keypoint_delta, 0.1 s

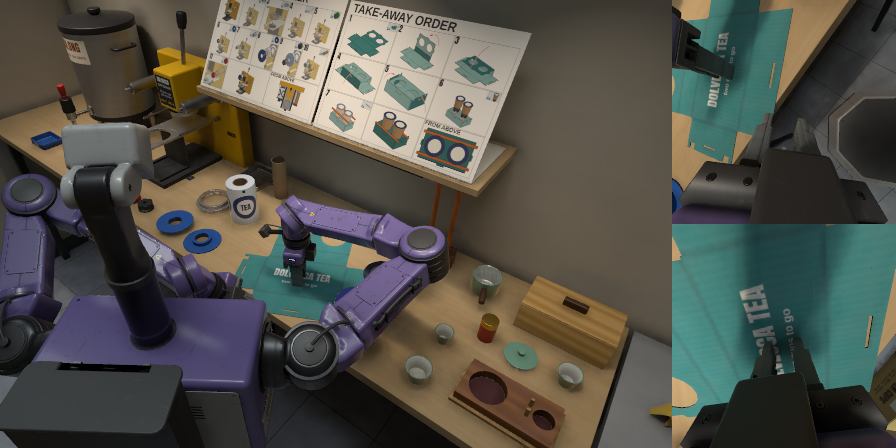R -91 853 850, 0 100 0, -18 0 -98, 25. L -194 819 707, 48 82 30, -16 42 -90, 31. Base. Camera 867, 1 62 78, 100 -1 0

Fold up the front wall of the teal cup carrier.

R483504479502500503500500494 L500500500 B500500500
